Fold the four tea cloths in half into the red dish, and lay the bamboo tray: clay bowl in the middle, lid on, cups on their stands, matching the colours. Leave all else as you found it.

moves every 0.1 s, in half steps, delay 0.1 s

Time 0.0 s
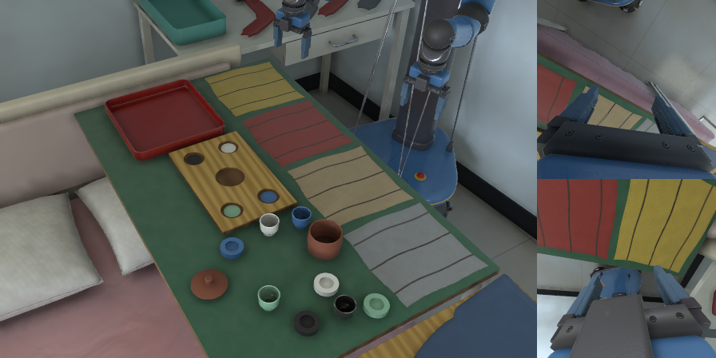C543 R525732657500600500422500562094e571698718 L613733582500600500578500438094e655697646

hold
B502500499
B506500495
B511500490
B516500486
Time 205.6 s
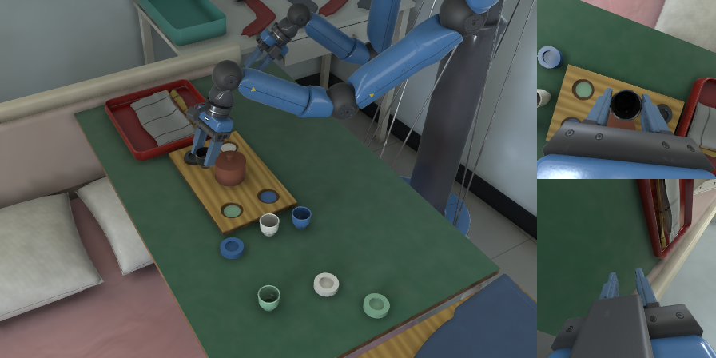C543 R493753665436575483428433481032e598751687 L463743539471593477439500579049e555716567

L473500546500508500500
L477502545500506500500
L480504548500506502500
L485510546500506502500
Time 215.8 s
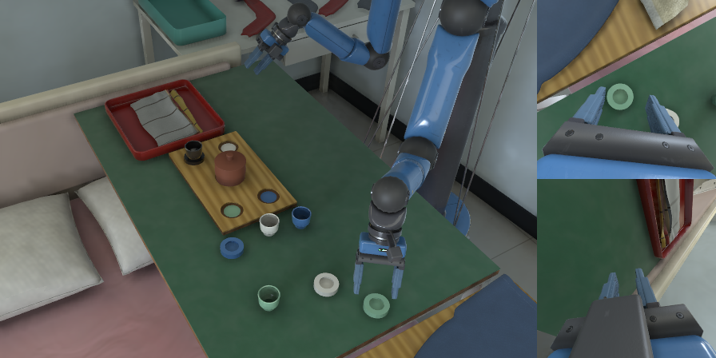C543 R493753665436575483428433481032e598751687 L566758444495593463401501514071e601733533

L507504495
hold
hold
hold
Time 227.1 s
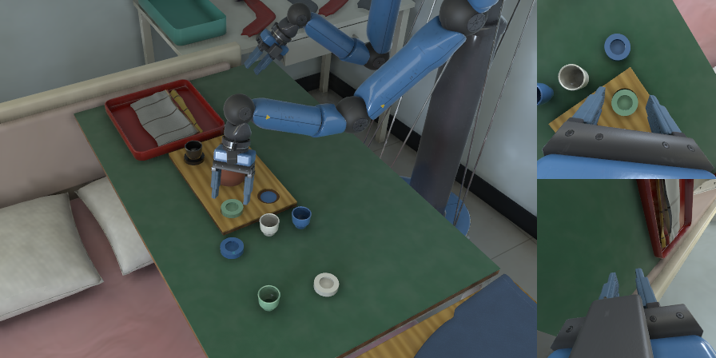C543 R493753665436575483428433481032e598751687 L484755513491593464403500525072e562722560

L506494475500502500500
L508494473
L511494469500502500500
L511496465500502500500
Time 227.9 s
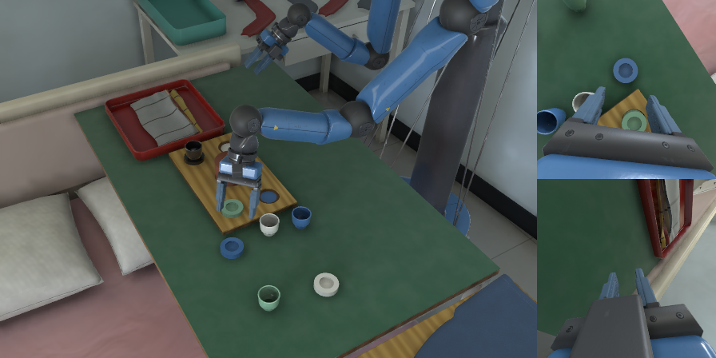C543 R493753665436575483428433481032e598751687 L488754500490593464404500528072e564721553

L515496458
L515496454500502500500
L515498454500502502500
L515500454500504502500
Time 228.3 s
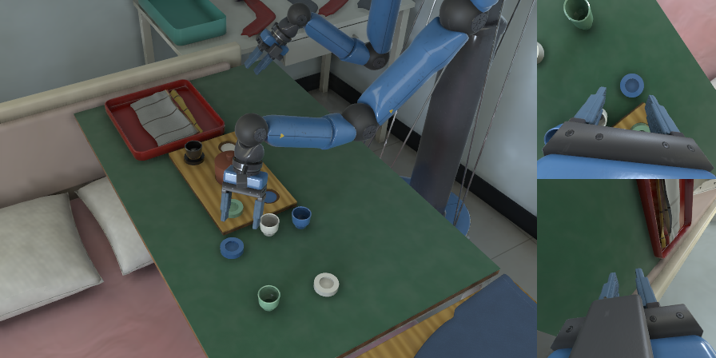C543 R493753665436575483428433481032e598751687 L491753490489593465405500530069e565719548

L515500454500504500500
L516498452
L518498452498504500500
L517502454
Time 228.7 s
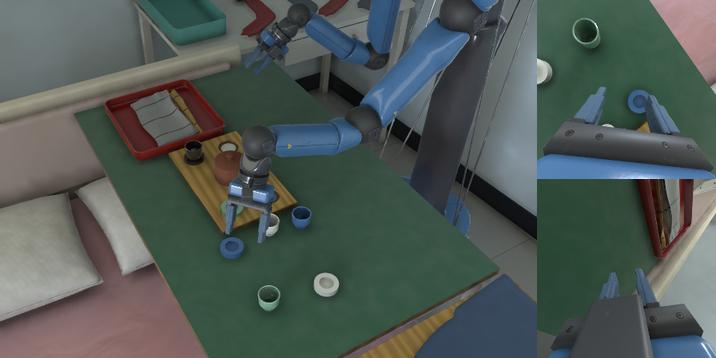C543 R493753665436575483428433481032e598751687 L494753479488593465405500532069e566717543

L516502452500504500500
L518502452
L517502454500504500500
L517504454500504500500
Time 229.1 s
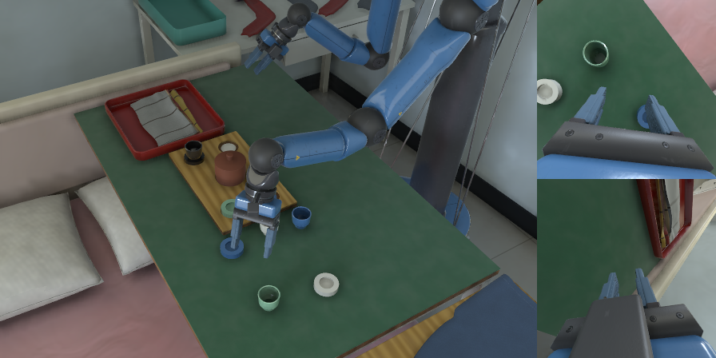C543 R493753665436575483428433481032e598751687 L498753469487593465406500535069e567714537

L515502456500504502500
L515504458
L514504460500502500500
L514502462500504500500
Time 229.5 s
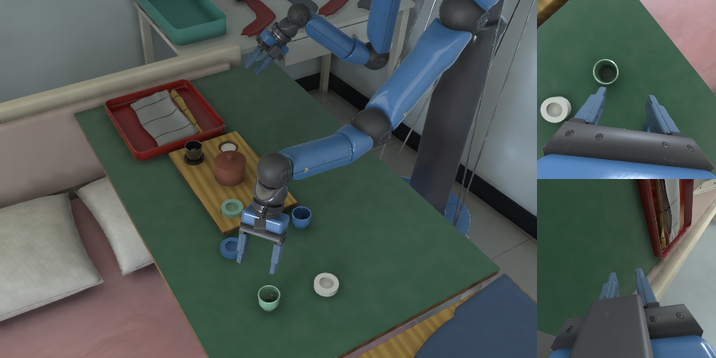C543 R493753665436575483428433481032e598751687 L501755459486593466407500538069e569711532

L514504464
L513504466498502500500
L513504470
L511502471500502500500
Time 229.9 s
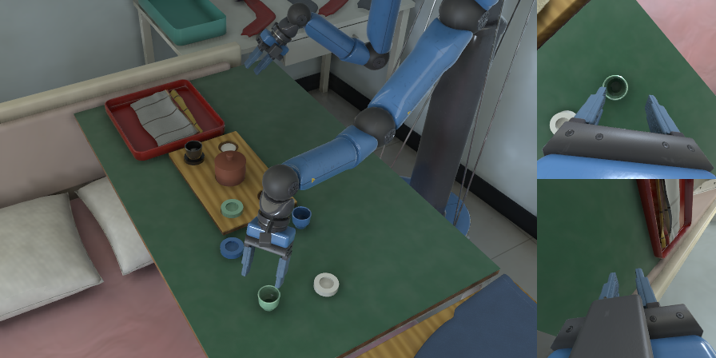C543 R493753665435575483428433481032e598751687 L504756451485593466408500540069e570707527

L508502475
L509502481500502500500
L506502489
hold
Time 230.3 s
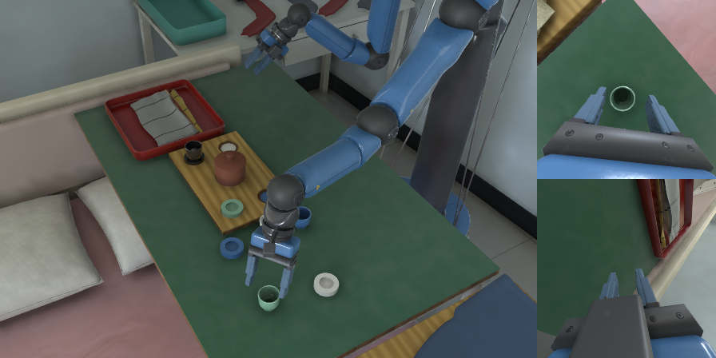C543 R493753665436575483428433481032e598751687 L506756445485593466409500541069e570702523

hold
hold
L500502500
L500508498
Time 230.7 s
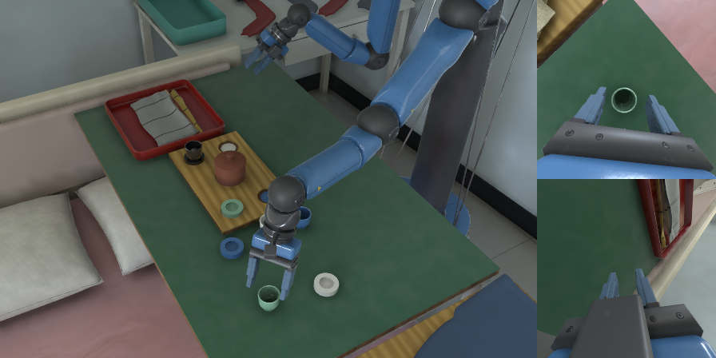C543 R493753665436575483428433481032e598751687 L507757445485593466409500541069e570702523

L500512498
L502514498
L502514498
L502516500
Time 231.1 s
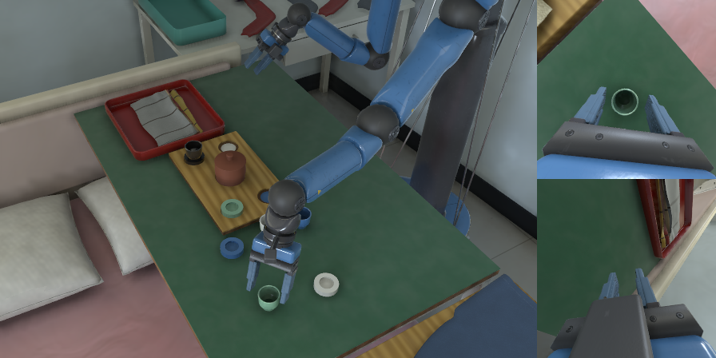C543 R493753665436575483428433481032e598751687 L507760444485593466409500541069e570702523

L500516500
L500518500
L500516500
L500514500
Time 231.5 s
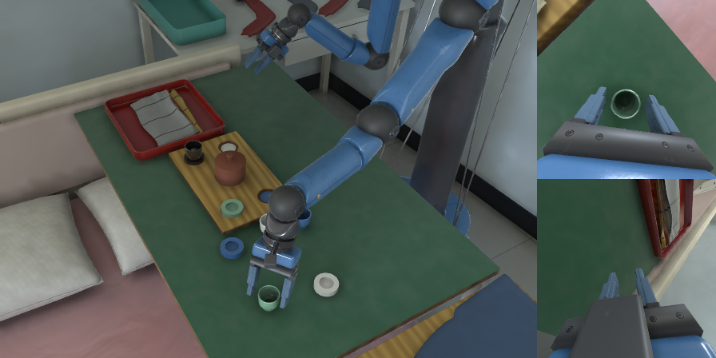C543 R493753665436575483428433481032e598751687 L507764444485593466409500541069e570701522

L500510500
L500508500
hold
hold
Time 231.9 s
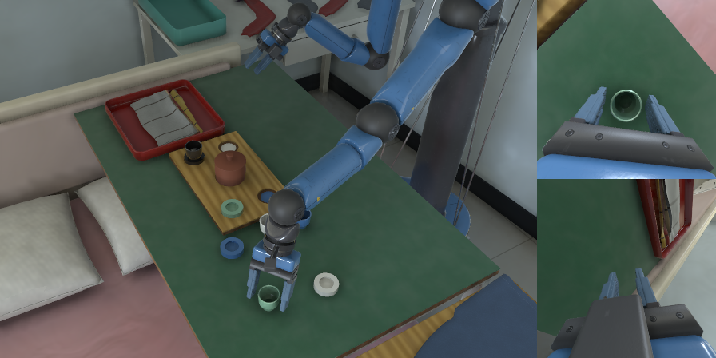C543 R493753665436575483428433481032e598751687 L507766444485593466409500541069e570700522

hold
L502500502500500500495
hold
hold
hold
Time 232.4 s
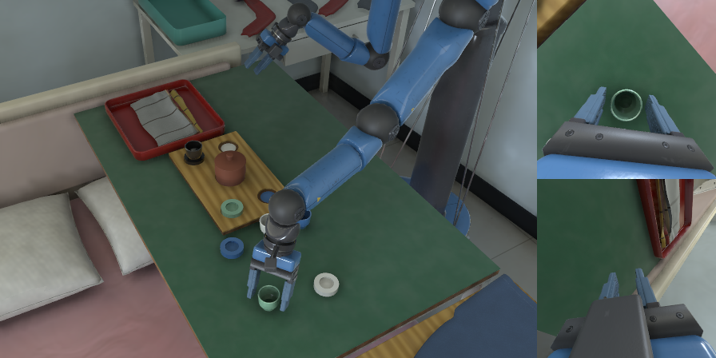C543 R493753665436575483428433481032e598751687 L507766444485593466409500541069e570701522

L500498500500500500495
hold
L500500500500500500495
hold
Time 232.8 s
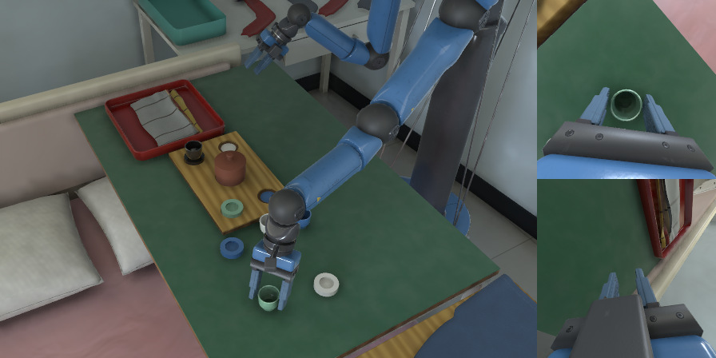C543 R493753665436575483428433481032e598751687 L507766444485593466409500541059e570701522

L500498500500500500495
hold
L500500500500500500495
hold
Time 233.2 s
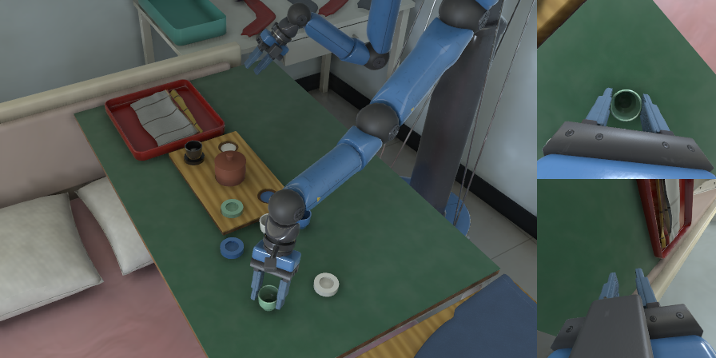C543 R493753665436575483428433481032e598751687 L507766444485593466409500541049e570700522

hold
hold
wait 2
L500490500
L500482500
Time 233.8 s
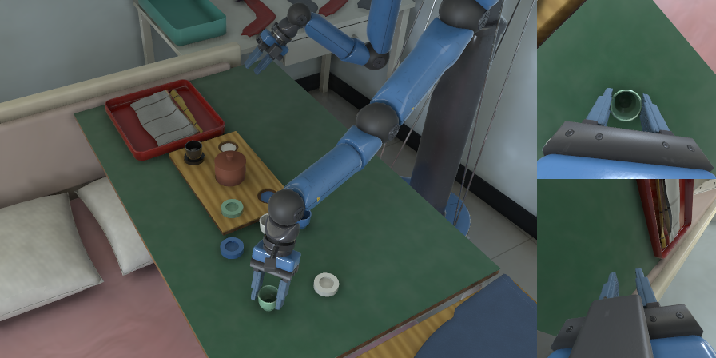C543 R493753665436575483428433481032e598751687 L507766444485593466409500541049e569700522

L500478502
L501476504
L499474506
L497476508
